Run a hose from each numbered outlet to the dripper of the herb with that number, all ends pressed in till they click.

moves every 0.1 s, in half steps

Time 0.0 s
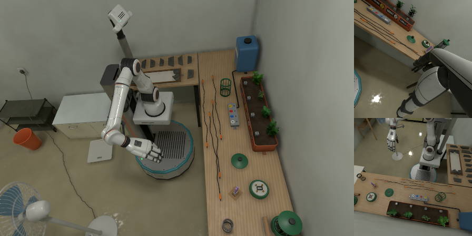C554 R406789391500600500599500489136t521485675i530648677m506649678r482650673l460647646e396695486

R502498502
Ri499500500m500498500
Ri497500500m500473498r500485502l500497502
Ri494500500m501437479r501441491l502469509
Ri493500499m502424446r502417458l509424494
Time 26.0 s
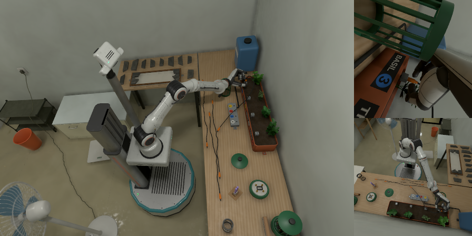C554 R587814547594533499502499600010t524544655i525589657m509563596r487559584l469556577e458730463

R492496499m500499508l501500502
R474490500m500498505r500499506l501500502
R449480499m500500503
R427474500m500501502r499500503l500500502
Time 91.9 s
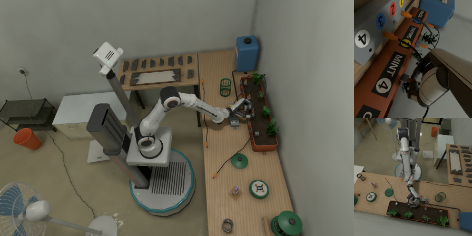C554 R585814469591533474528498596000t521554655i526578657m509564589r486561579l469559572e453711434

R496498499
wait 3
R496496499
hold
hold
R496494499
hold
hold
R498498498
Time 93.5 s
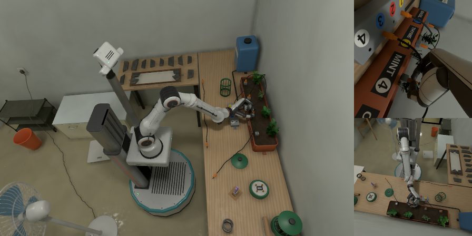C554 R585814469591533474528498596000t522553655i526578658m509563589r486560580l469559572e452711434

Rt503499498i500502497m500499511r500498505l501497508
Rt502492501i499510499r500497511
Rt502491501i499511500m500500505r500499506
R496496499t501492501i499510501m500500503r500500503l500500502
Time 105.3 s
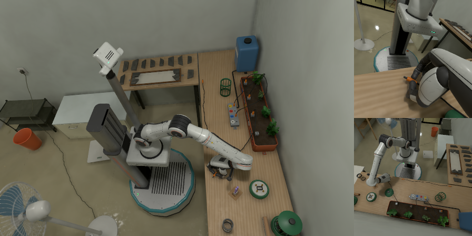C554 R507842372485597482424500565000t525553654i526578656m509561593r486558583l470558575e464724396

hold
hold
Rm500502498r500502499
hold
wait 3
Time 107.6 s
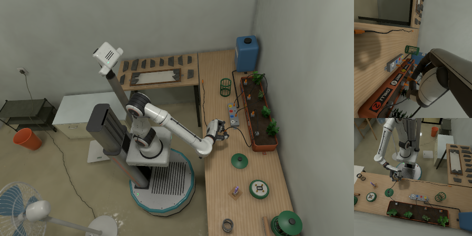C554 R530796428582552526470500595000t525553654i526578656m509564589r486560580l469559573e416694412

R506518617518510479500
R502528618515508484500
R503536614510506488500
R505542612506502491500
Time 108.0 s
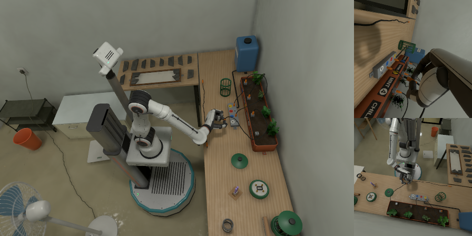C554 R533802453588541523477496597000t525553654i526578656m509564589r486560580l469559573e417694416

R515550604501500494500
R530560595498502498500
R556562562496506497500
R580560532494510497500
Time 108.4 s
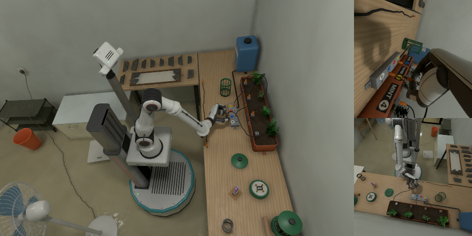C554 R540812469590539518481498598000t525553654i526578656m509564589r486560580l469559573e432698421

R587546513
R578530507500502498500
R560516504
R542508503
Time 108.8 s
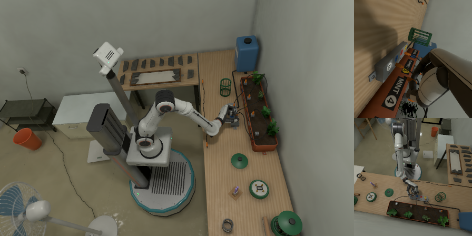C554 R559820471591538514484500599000t525553654i526578656m509564589r486560580l469559573e447706424

R522502502
hold
hold
hold
hold
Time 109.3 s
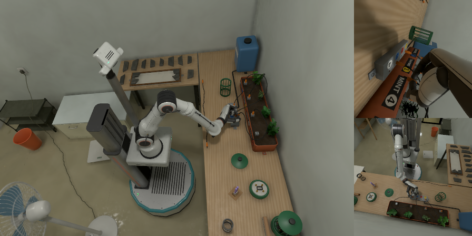C554 R561821471591538515484500599000t525553654i526578656m509564589r486560580l469559573e449707424

R498520498
R498542500500500498500
R498548500
R498542500
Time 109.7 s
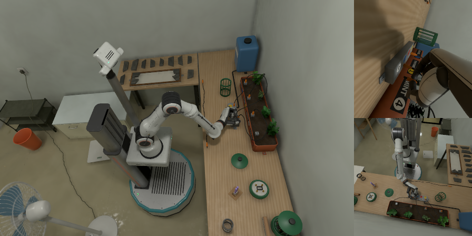C554 R561828471591538515484500599000t525553654i526578656m509564589r486560580l469559573e454711424

R498530498
R498518498
R496510499
R496508499
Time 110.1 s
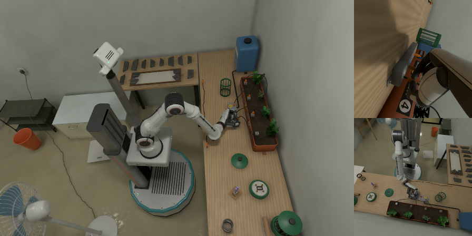C554 R561833471592537515484500599000t524553654i526578656m509564589r486560580l469559573e458714425

R494508499
R490508496
R489510496
R487510496
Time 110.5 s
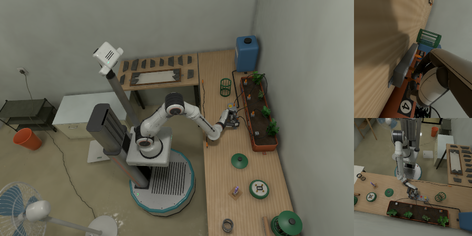C554 R560834471592537515484500599000t524553654i526578656m509564589r486560580l469559573e458714425

R489506496
R489508496500500500500
R490508496
hold
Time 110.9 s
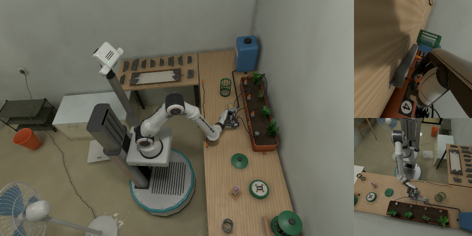C554 R559834471592537515484500599000t524553654i526579657m509564589r486560580l469559573e458715425

hold
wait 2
R492508497
R495514495
R495518495
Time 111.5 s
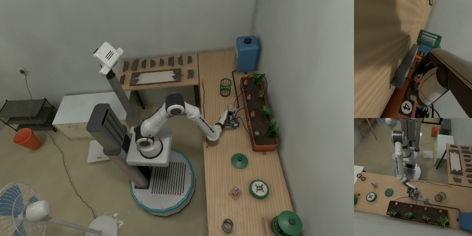C554 R559835471592536515484500599000t523553654i526579657m509564589r486560580l469559573e459715425

R495520495
R495524495
R495526493
R495524493
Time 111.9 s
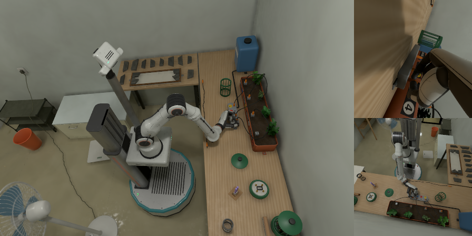C554 R559836471592536515484500599000t522554654i526579657m509564589r486560580l469559573e460716425

R495528493
hold
hold
hold
R494514497
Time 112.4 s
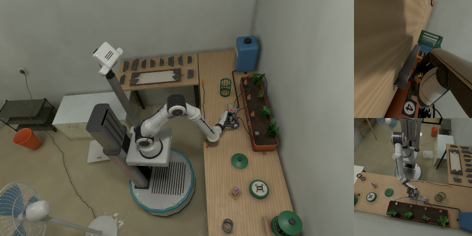C554 R559837471592536515484499599000t520554653i526579657m509564589r486560580l469559573e461717425

R494506499
R494498501
R493494503
R493494503
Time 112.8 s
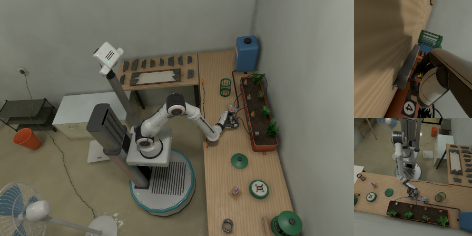C554 R559837471592537515484499599000t522553654i526579657m509564589r486560580l469559573e460716425

hold
hold
R498498500
hold
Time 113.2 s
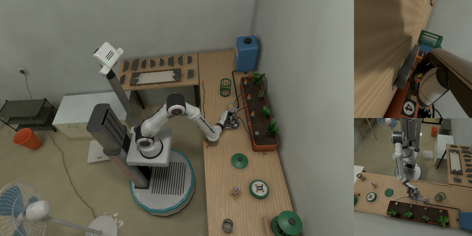C554 R559836471592537515484500599000t522553654i526579657m509564589r486560580l469559573e460716425

hold
hold
R498498500
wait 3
Rt504517491i504483490
Rt501505498i501495498
Rt500499500i500501500
Rt500499500
Rt500498500i500502500
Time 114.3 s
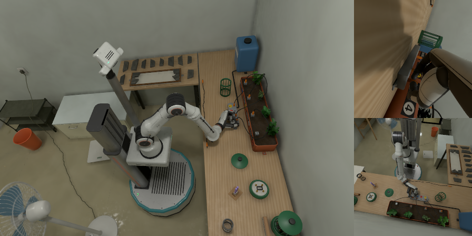C554 R559837471592537515484500599000t522551654i526580657m509564589r486560580l469559573e460716425

Rt501498500i500502500
Rt501494500i499508500m500499503r500499502l500499502
Rt502491501i499508500m500498509l499499502
Rt502494500i499506499m500497511r500498508l500497507
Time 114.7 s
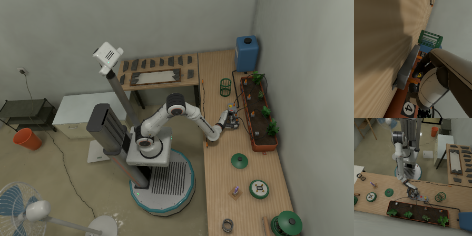C554 R559836471592537515484500599008t523546654i525587657m509563592r486559582l469558574e460716425

Rt502499500m500499510r500499506l501499504
Rt501502500m499500507r500499504
Rt500502500i500499500m500500503r500500503l501500502
R492496497i500499500m500501503
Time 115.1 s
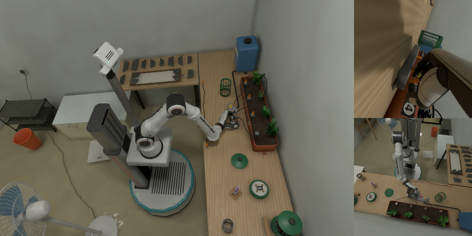C554 R559837471592537515484500599009t524545655i525589656m509561603r486558588l469557579e460716425

R474486496r500500503l500500502
R452474494r499500503l500500502
R439456491l500500502
R436442485502496500500r500500503l500500502
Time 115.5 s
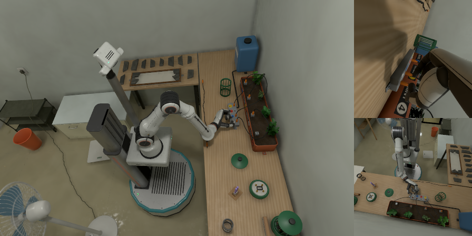C554 R548829470592537515484500599009t524545654i525589656m509562605r485558592l469556582e452710424

R433432474507482505500r500499502l501500502
R433434464510470512500
R437448455507462519500l501499501
R440466449498460522500
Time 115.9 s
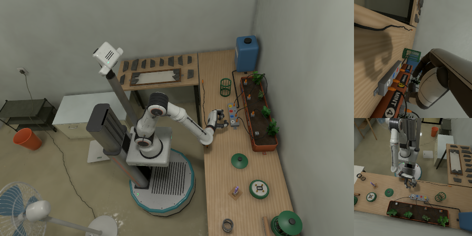C554 R535818465584543534466492594009t524545654i525589656m509562605r486557594l470556584e439701416

R446482450490458525500
R451494455481456527500
R456502458473456528500
R462506463467458525500
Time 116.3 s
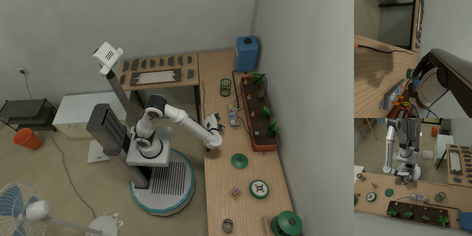C554 R522817456560561551439494579009t524545654i525589656m509562605r486557594l470555584e437701412

R465510468463460524500
R468512472462464522500
R470514473458464521500
R470514475456464521500
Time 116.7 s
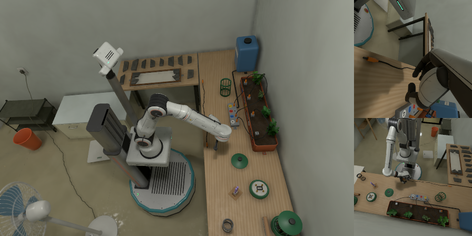C554 R513821448531585543417502555009t524545654i525589656m509562605r486557594l470555584e439702415

R471516479454466519500
R473520481455468517500
R473522481453468516500
R473526481453470516500
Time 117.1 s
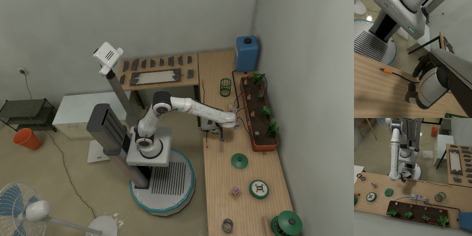C554 R506826443514597521406506535009t524545654i525589656m509562605r486557594l470555584e444704421

R474530485453470514500
R476532486455470515500
R478532488459474513500
R483530491466478508500
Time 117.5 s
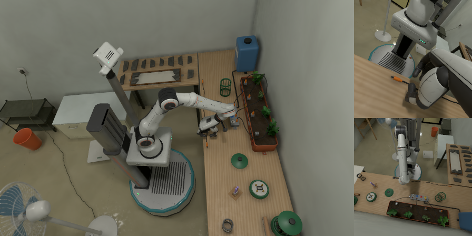C554 R500834438501599487401502510009t524545654i525589656m509562605r486557594l470555584e450709430

R487524494475482506500
R491518494483488505500
R494508497
hold
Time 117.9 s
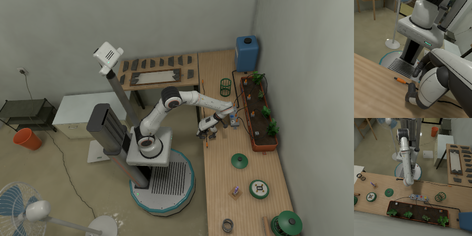C554 R499837437499597477400500502009t524545654i525589656m509562605r486557594l470555584e454712435

hold
R498498498500500500500
hold
R497502495
R495514481
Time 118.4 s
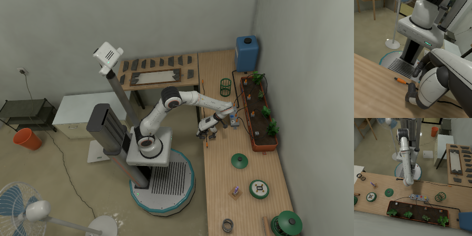C554 R499838436499597477400500502009t524545654i525589656m509562605r486557594l470555584e454712435

R494526466
R494530466
R494528475
R496524485
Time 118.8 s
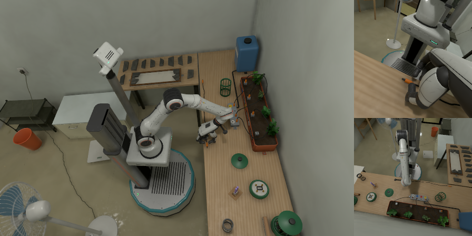C554 R498844430499597477400499503009t524545654i525589656m509562605r486557594l470555584e456714433

R499520494
R511510498500496500500
R520502499500494500500
R526496500500494498500
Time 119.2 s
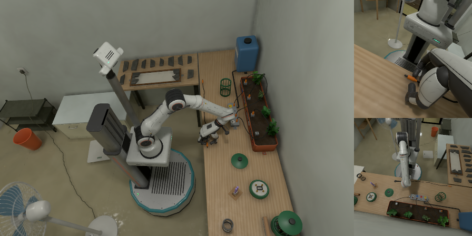C554 R501846430499597477400499500009t524545654i525589656m509562605r486557594l470555584e459716433

R521500497500494498500
R509506497
R498512500500498500500
R496508499
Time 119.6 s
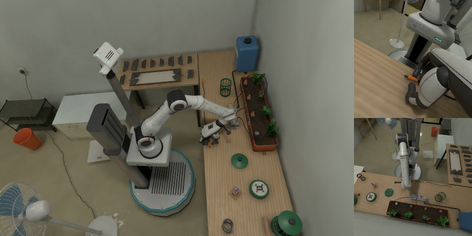C554 R503848430500597477400499497008t524545654i525588656m509562605r486557594l470555584e461718434

hold
hold
hold
R496498497
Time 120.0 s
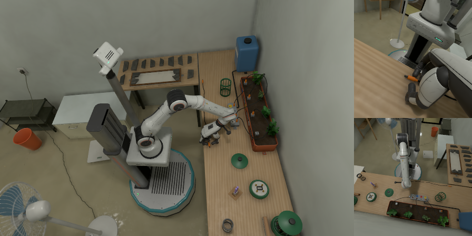C554 R503848430500597477400500497008t524545654i525588656m509562605r486557594l470555584e461718434

R496496497t500502501i500498501
Rt500504500i500495500
Rt500504500i501495500
R498498500t500504500i501495500
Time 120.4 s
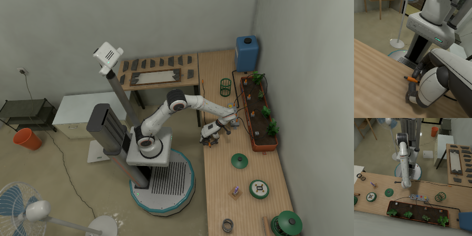C554 R503848430500597477400500497003t524548654i525585657m509562605r486557594l470555584e460718434

Ri501495500
Rt500503500i500495500
Rt500503500i500495500
Rt501503498i501496498r500500499
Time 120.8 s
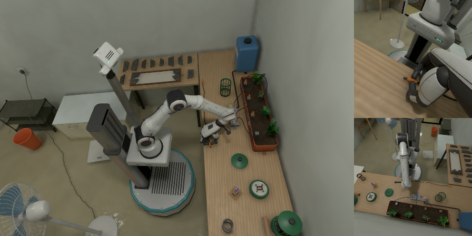C554 R503848430500597477400500497000t524551655i526580658m509562605r486557594l470555584e460718434

Rt502513493i503487492m500500497r500501496l500501497
Rt503522487i505479485m500499495r500500496l501501496
R498496498t503524487i504477485r500500496
R498490498t503524487i505477486m500500495r500500496l501501497
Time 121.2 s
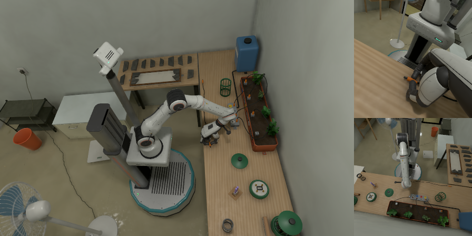C554 R503847430500597477400499497000t525553654i526578655m509561600r486557589l470557580e460718434

R498480500m500500495r500500496l501501497
R498472500r500501496l500501497
R498470500m500500496r500501496l500501497
R498480498m500500496r500501496l500501497
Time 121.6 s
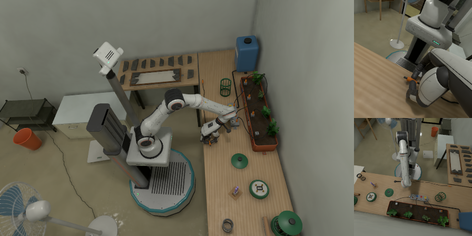C554 R503843430500597477400500497000t525553654i526578656m509561595r486558585l470558577e458715433

R498492498
Rm500501497r500501497l500501497
hold
Rm500502498r499502498
hold
R498498498
Rm500500499r500502499
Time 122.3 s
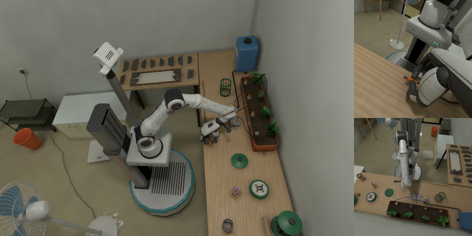C554 R503842430500597477400499497000t525553654i526578656m510564590r486560580l469559573e458715433

hold
hold
R498480487507508495500
R500460476514518490500
R500442465520526487500
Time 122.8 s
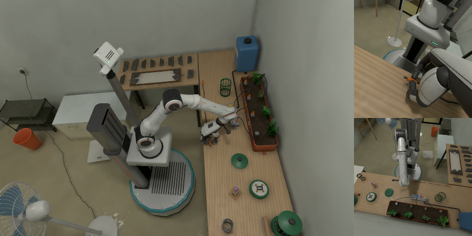C554 R503839428502598480400502501000t525553654i526578656m510564589r486561580l469559572e454711429

R502434462525532484500
R507428461528536478500
R511422459531538475500
R511420459533538473500
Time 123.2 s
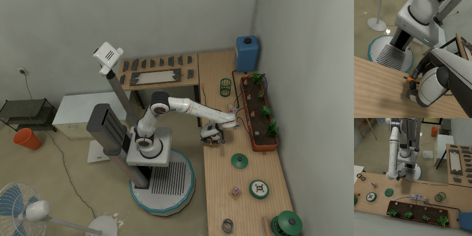C554 R506823421516599500406515531000t525553654i526578656m510564589r486561580l469559572e439701418

R513422462533538471500
R516424464532538469500
R523426470530536467500
R535428476528534466500
